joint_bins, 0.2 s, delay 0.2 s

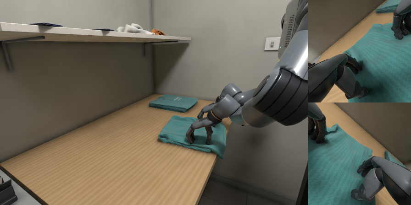R joints -11 26 -48 107 -23 -58 60, 403 -97 828, 0 1 -100, 100 0 0, 50, tips 17 13 123, 27 80 125, 6 80 124, -16 80 121. L joints 22 48 -83 110 -11 -64 96, 403 96 826, -1 0 -100, -100 0 1, 50, tips 17 -13 124, 27 -80 125, 6 -80 125, -16 -80 121. Torso joints 798. Base. Camera 255 826 1251, 45 -84 -31, -89 -46 -3

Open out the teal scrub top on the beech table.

126 127 128 129 125 127 130 133 128 128 128 128 128 128 128 128 128 128 128 128 128 128 128 128 127 129 128 135 128 128 128 128 128 128 128 128 128 128 128 128 128 128 128 128
